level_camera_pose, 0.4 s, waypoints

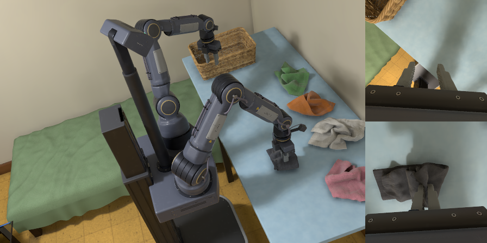R 151 1350 1086, 2 100 -7, 28 -7 -96, 6. L -106 1162 1617, 0 100 -1, 82 0 -57, 44. Base. Camera 2201, -15 68 71, 98 22 0
R538837522502600493528493404006 L474791654500600499582500443044 B500500500

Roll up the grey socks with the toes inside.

R536834526509596472528471408005
